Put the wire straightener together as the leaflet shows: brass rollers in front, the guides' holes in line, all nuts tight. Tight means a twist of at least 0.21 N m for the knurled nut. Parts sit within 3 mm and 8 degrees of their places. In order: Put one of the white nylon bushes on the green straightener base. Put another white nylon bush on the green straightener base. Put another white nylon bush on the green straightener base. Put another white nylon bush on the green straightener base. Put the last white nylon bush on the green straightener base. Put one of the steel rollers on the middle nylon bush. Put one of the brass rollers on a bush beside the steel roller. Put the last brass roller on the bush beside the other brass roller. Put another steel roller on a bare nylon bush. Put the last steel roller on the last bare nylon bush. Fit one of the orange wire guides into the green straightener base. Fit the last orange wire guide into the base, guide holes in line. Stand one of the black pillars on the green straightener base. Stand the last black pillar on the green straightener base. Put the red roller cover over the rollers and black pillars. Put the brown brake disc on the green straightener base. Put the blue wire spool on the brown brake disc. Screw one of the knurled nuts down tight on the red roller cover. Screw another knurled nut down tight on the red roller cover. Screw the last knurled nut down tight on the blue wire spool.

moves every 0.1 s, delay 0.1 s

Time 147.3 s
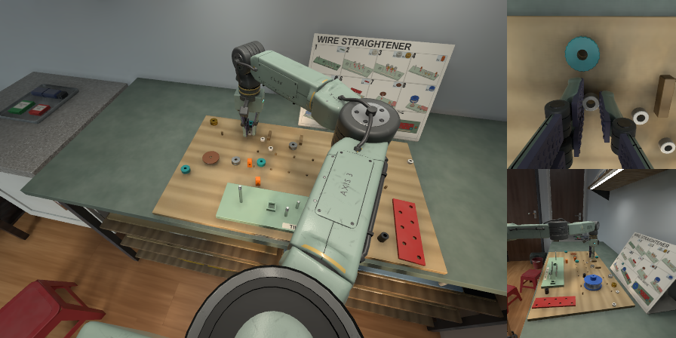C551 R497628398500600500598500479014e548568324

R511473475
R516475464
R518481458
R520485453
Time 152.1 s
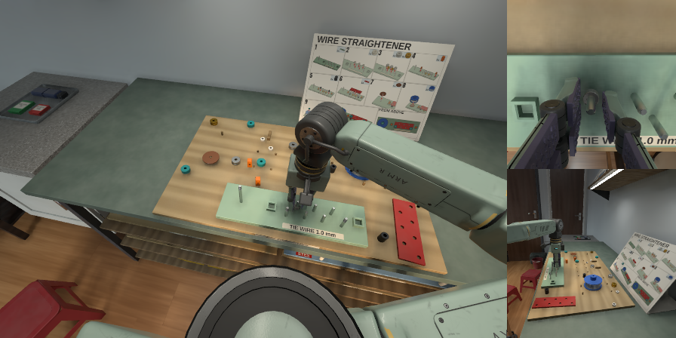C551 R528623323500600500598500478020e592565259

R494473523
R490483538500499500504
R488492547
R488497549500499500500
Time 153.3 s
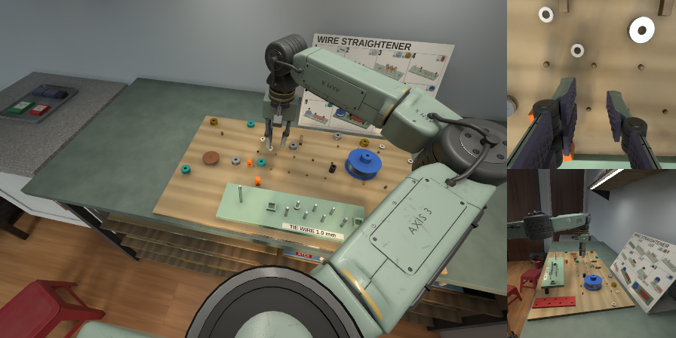C551 R516617373499600499598501482028e572561302

R497521515501499499500
R498516506
R500509502
hold
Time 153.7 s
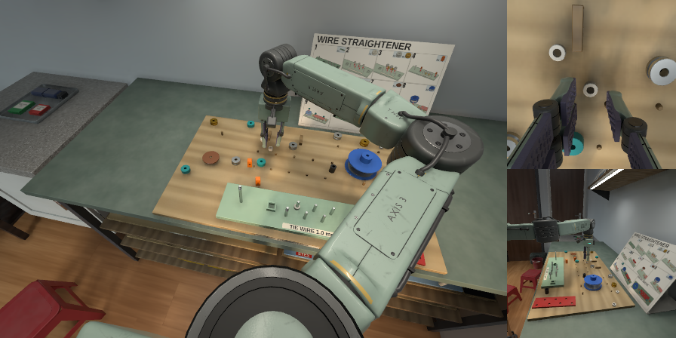C551 R514625380500600499599500483028e568565308

hold
hold
R500506500
R499511500
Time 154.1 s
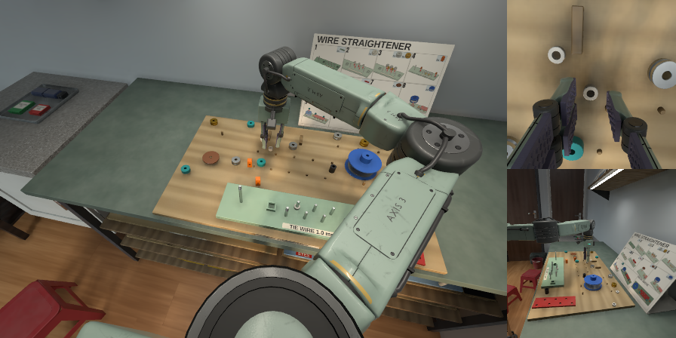C551 R514626380500600500599500483028e568565308

R499512500
R500509500500500500482
R500506500
hold
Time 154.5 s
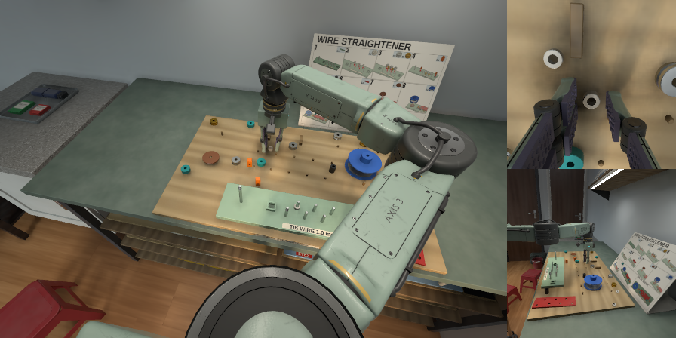C551 R514630380500600500599500483024e568567308

hold
R500500500
hold
R500500500500500500496
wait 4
R501490499
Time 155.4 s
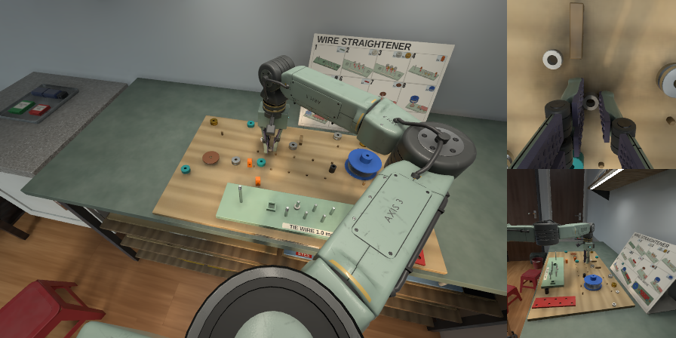C551 R514631380500600500599500483014e568568308

R502479497
R506471486500501500500
R511471473500502500500
R517475462500504500500
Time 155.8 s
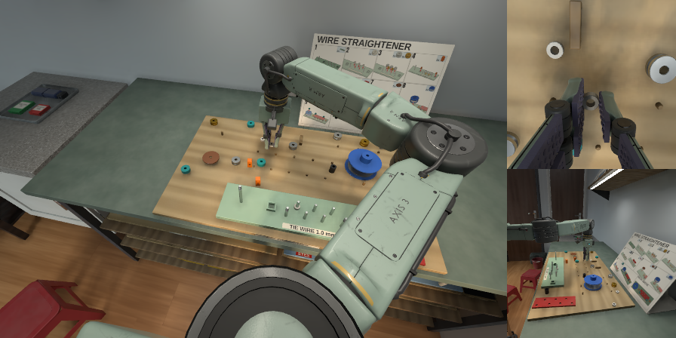C551 R515623378500600500598500483014e570564306

R520480454500505500500
R522487450499505500500
R522491448498505501500
R522494447498505501500
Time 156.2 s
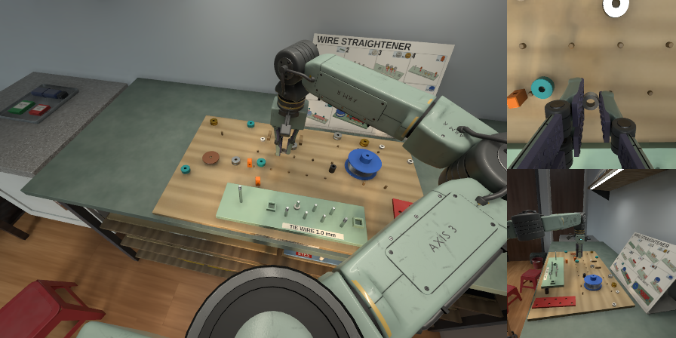C551 R522614360500600502597500477014e580559290

R522497447499505500500
R522501447499506500500
R522504449499506500500
R519506455499505500500
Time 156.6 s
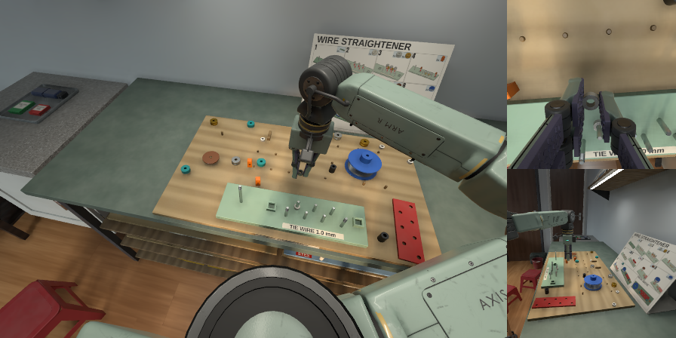C551 R531613340500600501596500471014e589558267

R516508462499504500500
R510511475499504500500
R506512487499503500500
R502508495499502500500
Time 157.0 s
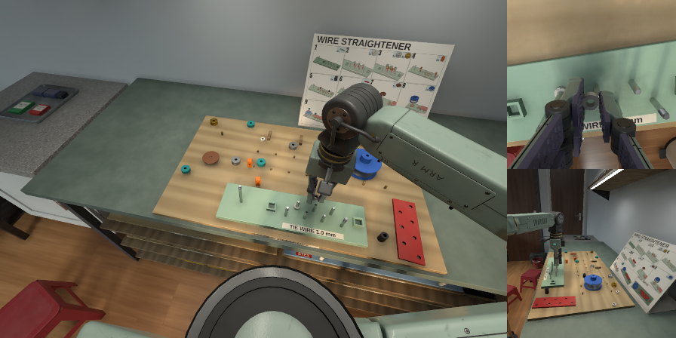C551 R538616322500600501593500463014e592561249

hold
hold
hold
R501501500
R501503500
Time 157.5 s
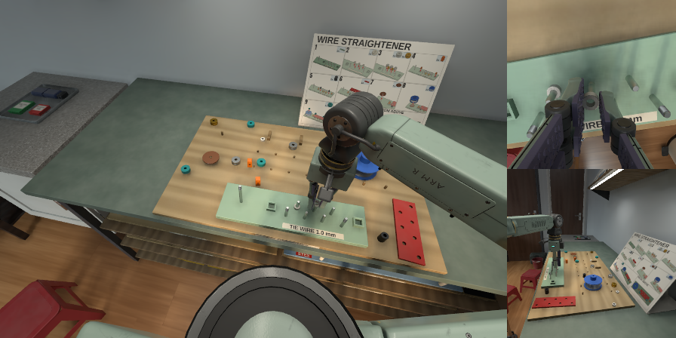C551 R539618321500600500592500461014e592562248

R500505500
R500506500
R500507500
R500508500
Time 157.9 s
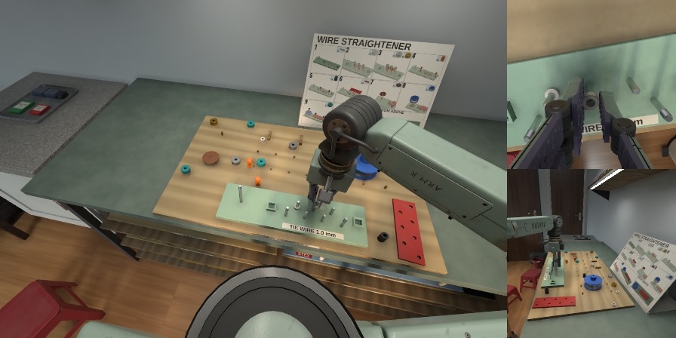C551 R539620321500600500592500461014e592563248

R500513500
R500517500
R500514500
R500508500
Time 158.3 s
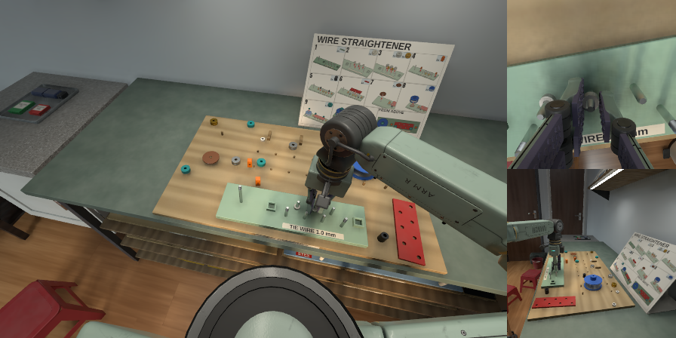C551 R539625321500600500592500461014e593566248

hold
hold
R500501500500500500510
R500501500500500500506
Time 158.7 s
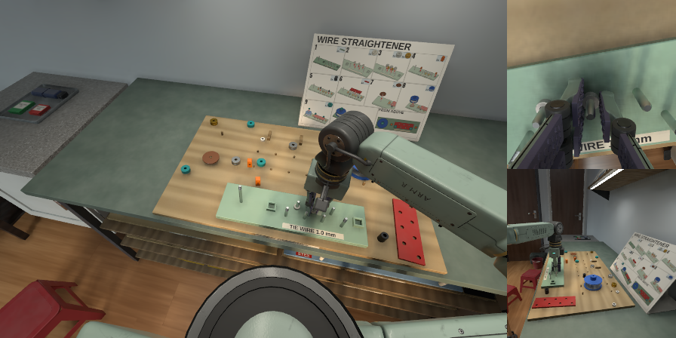C551 R539627321500600500592500461014e593567248

hold
hold
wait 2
R500490500
R501478501
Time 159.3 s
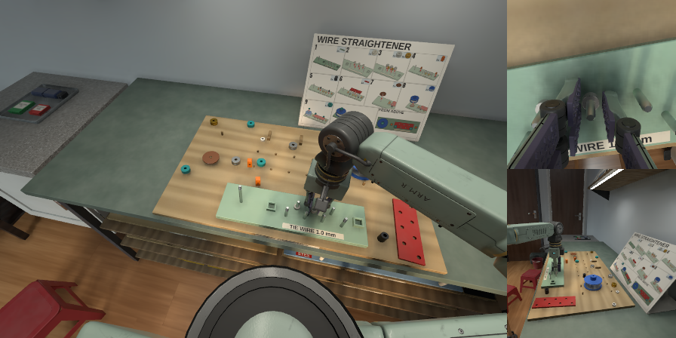C551 R539627321500600500592500461020e593567248

R506468505
R513466512
R524472522500501500500
R534481531500502500503
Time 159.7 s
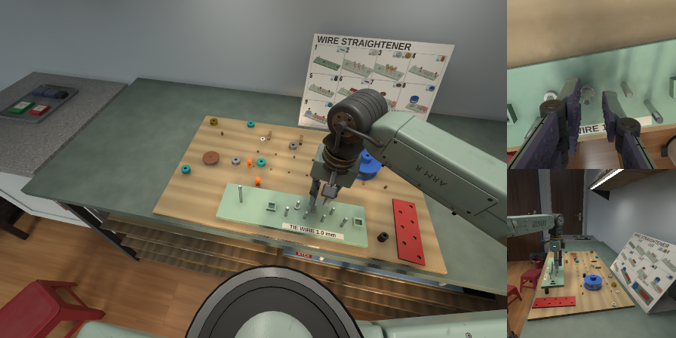C551 R542616323500600500592500461020e592561248

R541489536500503500500
R541494537500504500504
R540496537500505500500
R541498538500505499500
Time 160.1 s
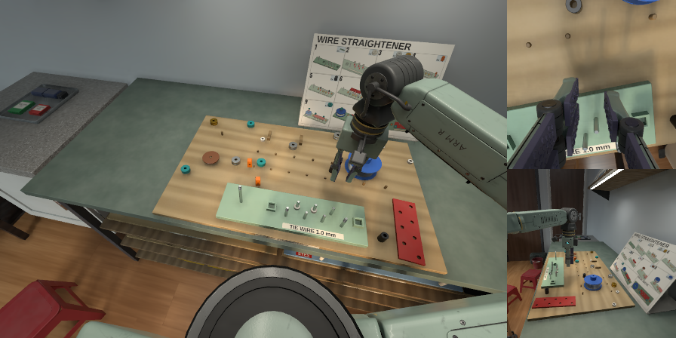C551 R557610337499600500591501457025e591560254

R542500538501505499500
R541502536501505499503
R541504536501505499500
R541507537500505499500
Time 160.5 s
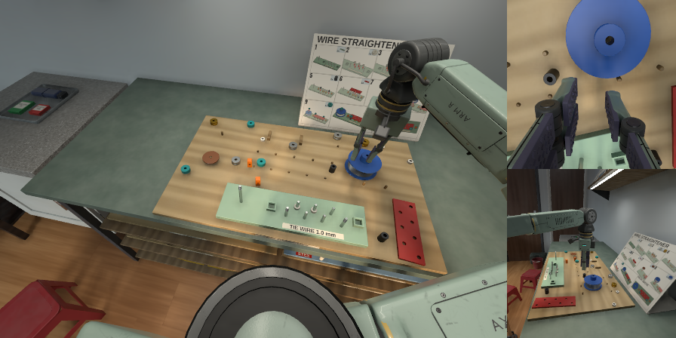C551 R575609353499600500587501451028e590560264

R541509538500506499500
R541512537501506499500
R540515536501505498500
R538519534501505498500
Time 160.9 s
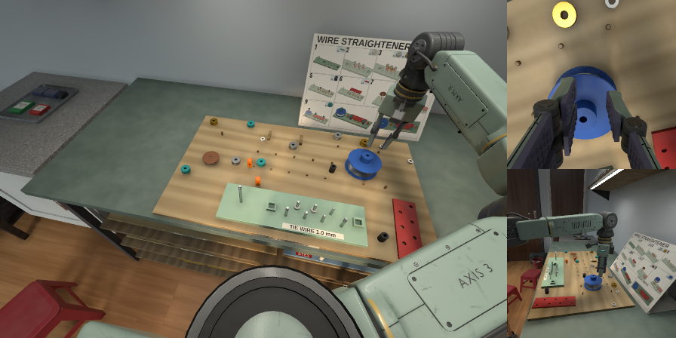C551 R592612368498600499583501444028e586562279

R530523529501504498500
R524525522501504498500
R514522513501504499500
R507517506501503499500
